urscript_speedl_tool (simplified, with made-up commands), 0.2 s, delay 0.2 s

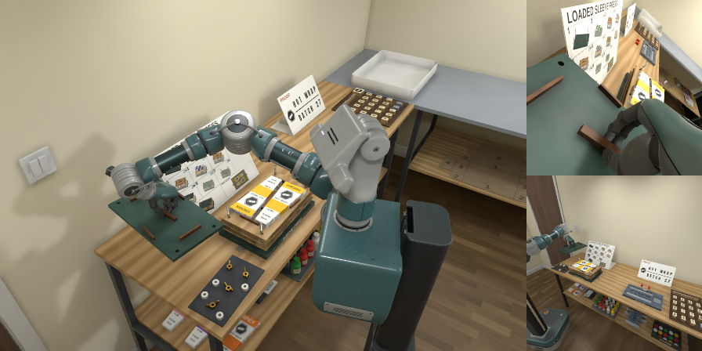R -308 844 908, 0 100 0, 59 0 81, 7, tips 16 37 123, 24 59 125, 7 59 125, -10 43 55, -22 42 51. Base. Camera 1062, 0 61 79, 100 0 0

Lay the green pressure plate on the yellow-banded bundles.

speedl(in_tool([-0.229, 0.036, -0.018, -0.02, 0.00, 0.38]), a=5)
rq_move(255)
set_thumb([0.000, 0.000, 0.000])
set_index([0.000, 0.000, 0.000])
set_middle([0.000, 0.000, 0.000])
set_ring([0.000, 0.000, 0.000])
set_little([0.000, 0.000, 0.000])
set_base([0.000, 0.000, 0.00])
